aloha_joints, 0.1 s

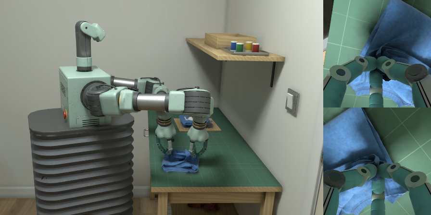R joints 101 47 -117 110 -105 66 -45, 481 -198 64, 7 22 -97, -3 -97 -23, 3, tips 0 -9 146, 7 5 147, -8 7 147. L joints 84 -12 -95 97 -146 123 94, 369 -127 65, 17 16 -97, 87 44 23, 2, tips 0 7 147, 6 -5 148, -10 -7 146. Torso joints 311. Base. Camera -218 -1377 672, 39 88 -28, 92 -40 3
[1.461, -0.214, -1.659, 1.689, -2.543, 2.143, 1.635, 0.02, 0.000, 0.007, 0.147, 0.006, -0.005, 0.148, -0.010, -0.007, 0.146, 1.756, 0.814, -2.035, 1.919, -1.831, 1.156, -0.791, 0.02, 0.000, -0.009, 0.146, 0.007, 0.005, 0.147, -0.008, 0.007, 0.147, 0.311, 0.000, 0.000, 0.000]

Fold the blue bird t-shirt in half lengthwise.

[1.446, -0.236, -1.678, 1.664, -2.552, 2.136, 1.640, 0.23, 0.000, -0.020, 0.129, -0.026, 0.015, 0.118, 0.020, 0.012, 0.122, 1.735, 0.832, -2.041, 1.930, -1.855, 1.130, -0.783, 0.21, 0.000, 0.016, 0.130, -0.024, -0.013, 0.119, 0.023, -0.013, 0.120, 0.311, 0.000, 0.000, 0.001]
